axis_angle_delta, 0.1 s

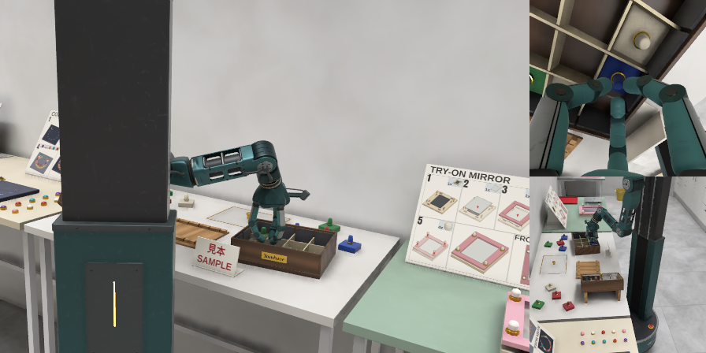R 118 -355 73, -1 -1 -100, -87 50 1, 17, tips 0 -17 152, 14 8 152, -15 9 152. Base. Camera -1128 -170 538, 97 -13 -23, -12 -99 6

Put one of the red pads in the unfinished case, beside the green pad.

position: 0.6 1.4 3.2; rotation: 0.03 -0.07 1.00 2.9; gripper: 2.4; thumb: 0.0 -0.3 0.0; index: 0.3 0.2 0.0; middle: -0.2 0.1 0.1
